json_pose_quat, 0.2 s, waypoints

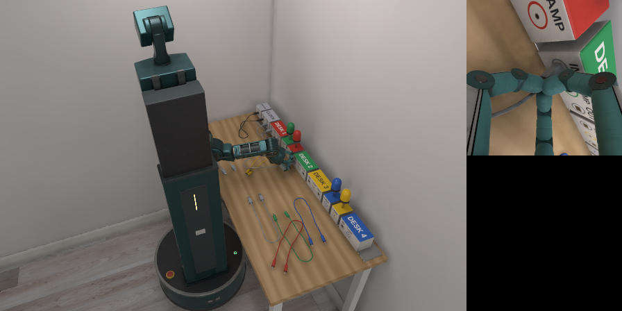R -27 -528 38, -4 -69 -73, -81 -40 42, 1, tips 0 -9 137, 5 3 135, -9 5 137. Base. Camera -1189 141 1287, 71 -23 -67, -34 -94 -4
{"arm": {"position": [-0.027, -0.528, 0.038], "rotation": [0.335, 0.823, -0.431, 0.154], "gripper": 0.001, "thumb": [0.000, -0.009, 0.137], "index": [0.005, 0.003, 0.135], "middle": [-0.009, 0.005, 0.137]}, "base": [0.000, 0.000, 0.000]}

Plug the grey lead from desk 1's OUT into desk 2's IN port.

{"arm": {"position": [-0.027, -0.536, 0.042], "rotation": [0.347, 0.818, -0.432, 0.157], "gripper": 0.020, "thumb": [0.000, 0.014, 0.117], "index": [-0.018, -0.011, 0.108], "middle": [0.018, -0.011, 0.106]}, "base": [-0.001, 0.000, 0.000]}
